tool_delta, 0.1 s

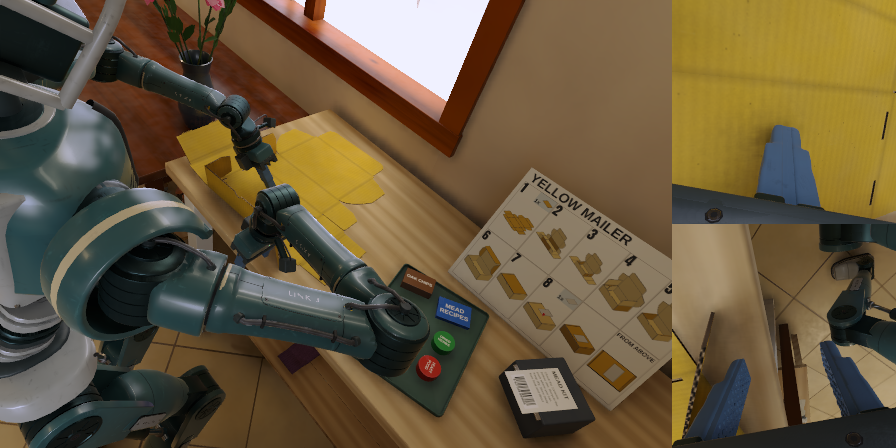R -42 726 566, -19 97 16, -67 -1 -74, 58. L -29 754 830, 48 87 -13, 58 -43 -69, 0. Base. Camera 773, 13 71 69, 98 -18 0

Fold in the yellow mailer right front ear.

R501500503500500500500 L497495510500500500500 B500500500
